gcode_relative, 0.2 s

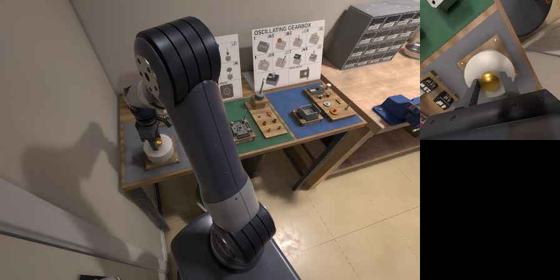R 490 82 86, -1 -1 -100, -87 49 0, 46. Base. Camera 6 117 677, 53 -30 -80, -49 -87 0

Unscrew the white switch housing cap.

G91 G1 X-0.4 Y0.2 Z-1.5
